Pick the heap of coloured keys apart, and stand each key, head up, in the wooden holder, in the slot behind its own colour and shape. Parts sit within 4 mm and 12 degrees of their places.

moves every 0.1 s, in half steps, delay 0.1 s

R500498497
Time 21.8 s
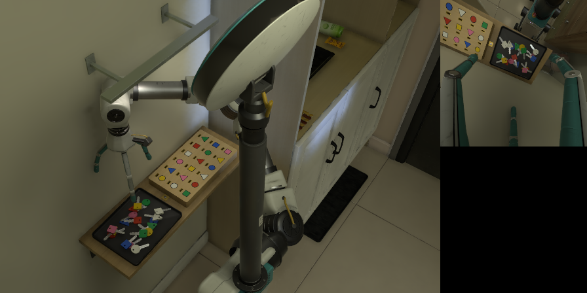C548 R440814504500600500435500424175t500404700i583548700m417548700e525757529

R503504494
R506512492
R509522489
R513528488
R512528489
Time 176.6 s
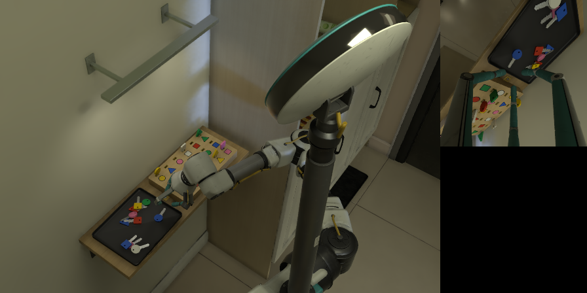C548 R468860513464591521413459529042t500473700i523514699m476514700e580811533

R451530449483400438500
R461530462479402445500
R475526477481426461500
R489522487
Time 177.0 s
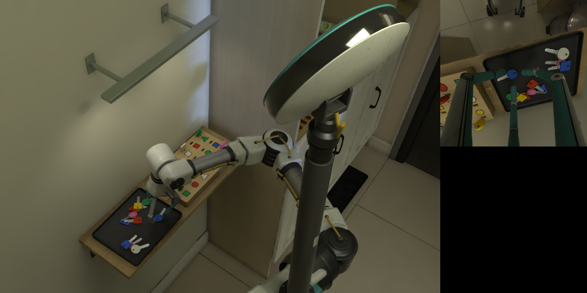C548 R461867503496600498404496472042t500473700i523514699m476514700e553805525

R499514494495482494500
R502508497500494500500
hold
hold
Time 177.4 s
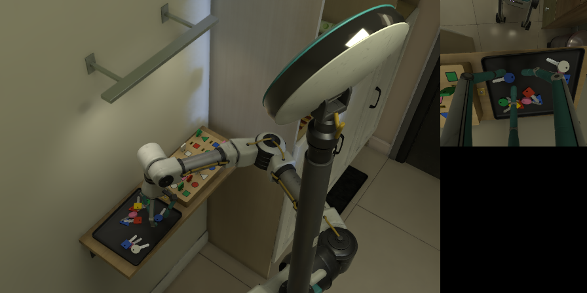C548 R461869502499600496407498465042t500473700i523514699m476514700e551807524

hold
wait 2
R498506499
R498512499
R500518497
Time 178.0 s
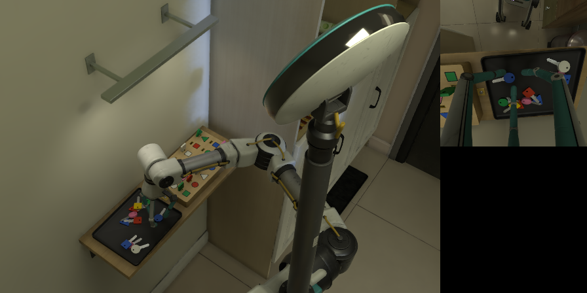C548 R461869502499600496406498465042t500473700i523514699m476514700e551807524

R500518497
R500514497
R500508497t500503500i498499500m503498500
R500504500t500509500i493496500m508495500
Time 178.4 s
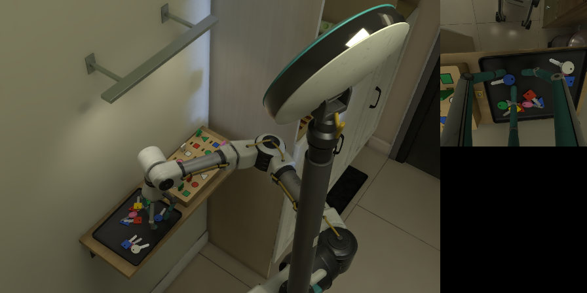C548 R461872502499600496406498465042t500473700i523514699m476514700e551809524

Rt500501500i499499500m502499500
Rt500501499i498499499m503498499
hold
Rt500503500i498499500m503497500
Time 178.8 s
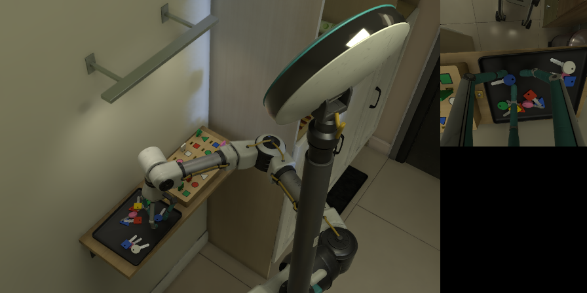C548 R461873503499600496406498465034t500476699i520512699m480513699e551809524

R500498497
R500496497
R500492497
R501484496
R501476496
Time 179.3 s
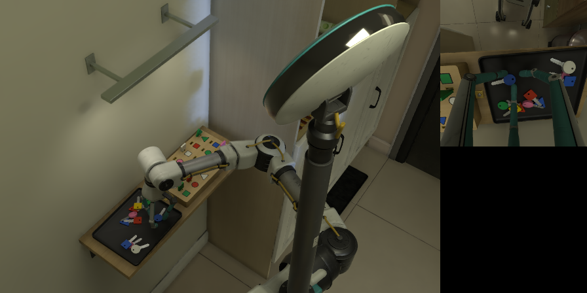C548 R461872503499600496406498465032t500477700i518511699m481512700e551808524

R500468497
R500466497
R500470497
R500476497
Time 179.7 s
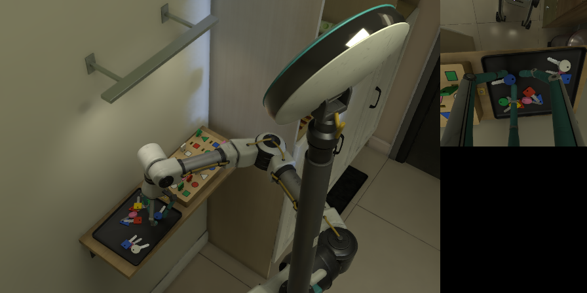C548 R461868503499600496406498465032t500477700i518511699m481512700e551807524

R500484497
hold
hold
hold
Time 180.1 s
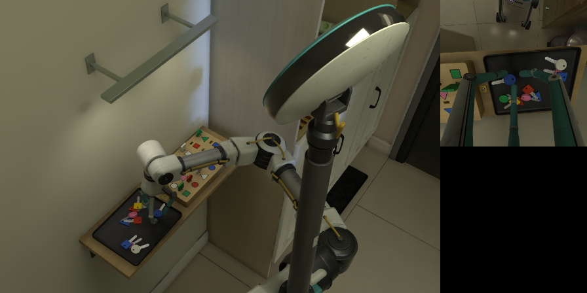C548 R461865503499600496406498465032t500477700i518511699m481512700e551805524

hold
R512492504500494500500
R528486513503488500500
R553480526503482500500e553490522
R573480539503476500500e572490528
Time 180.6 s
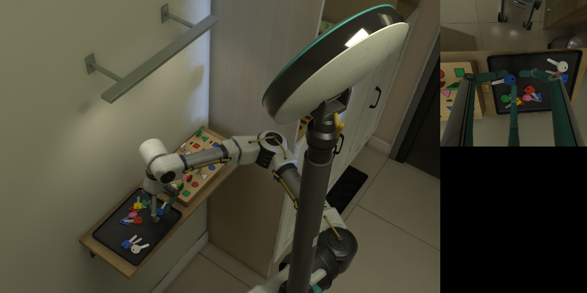C548 R463864504499600497408498461032t500477700i518511699m481512700e552805525

R589484548503474500500e585492530
R592492550503472500500
R586506545506470499500
R572518538504470498500
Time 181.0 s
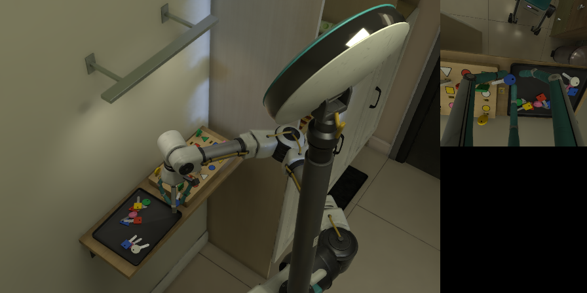C548 R478862513499600498415498447032t500477700i518511699m481512700e566803530

R546522522504478498500
R523518509
R506512499
R500506497
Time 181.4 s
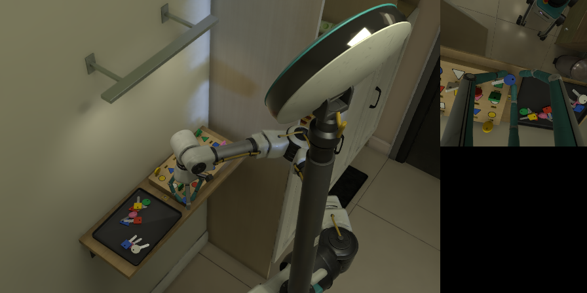C548 R486865517500600500422500438032t500478700i518511699m481512700e575806532

hold
hold
hold
R500494497
R501488498502506501500
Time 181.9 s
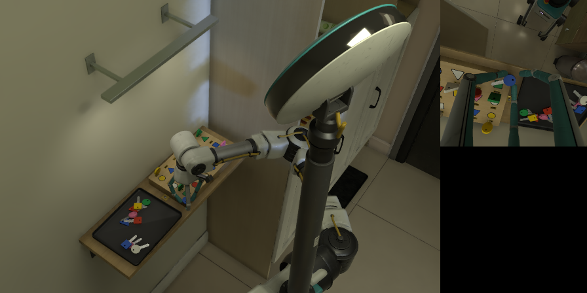C548 R486866517500600500422500438031t500478700i518511699m481512700e575806532

R505472506509528514500
R513458517516554532500
R524452532520578547500
R532454548519590559500
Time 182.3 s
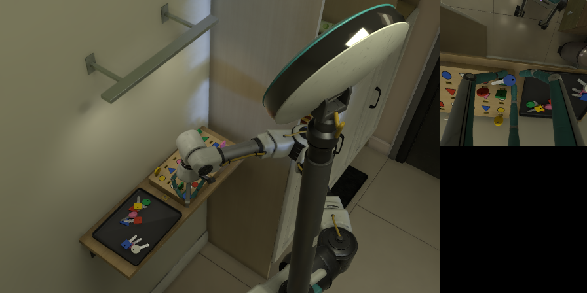C548 R486861521487599510409492459032t500477700i518511699m481512700e584806533

R535458563512594568500
R539462576506592574500e650540491
R542468585499590579500e656548480
R541472590493586584500
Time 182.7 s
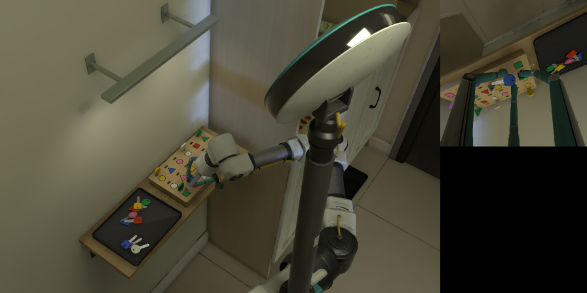C548 R491854535459586530411455509032t500477700i518511699m481512700e608811532

R540478591488580588500
R539484588483572591500
R537492584476566597500
R533498576472558599500
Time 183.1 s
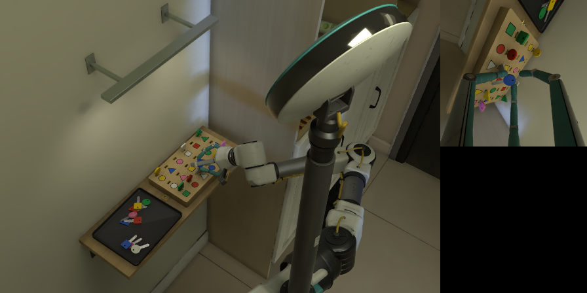C548 R495850550439566545450425543032t500477700i518511699m481512700e625819527

R528506560469548599500
R521514543469540596500e576550444
R512522524475526578500e551544458
R506528509483516554500
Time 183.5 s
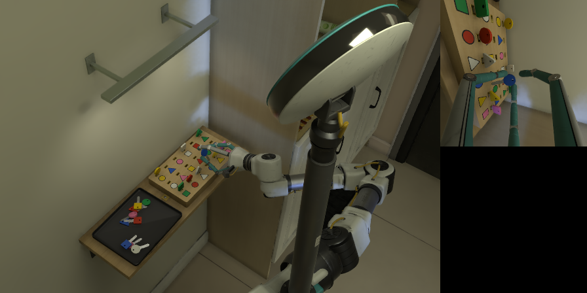C548 R499849561425535556511423563032t500477700i518511699m481512700e642829517

R502524501490506530500
R498514499
hold
R500500497
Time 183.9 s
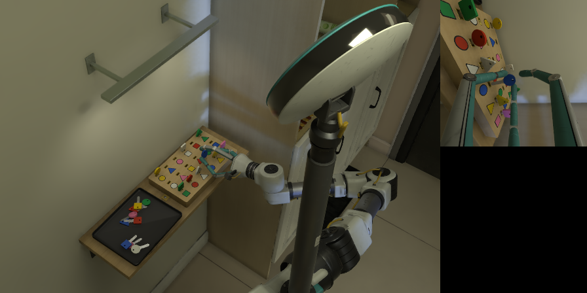C548 R500852562422525557527431567032t500477700i518511699m481512700e646834514

hold
hold
hold
R497502498501502498500
R497506498501504496500t500503499i498499500m504496498
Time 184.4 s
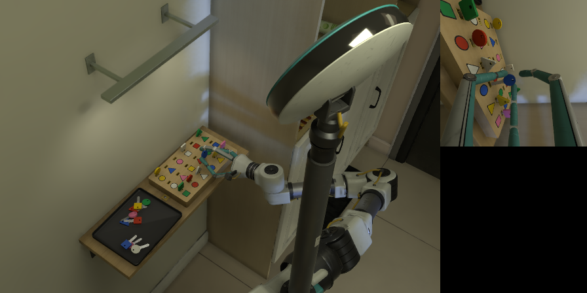C548 R500853562422525557527431567032t500477700i518511699m481512700e646834514

R497510498
R498510496
R501508496502502501500m503496499
R503504492502504501500
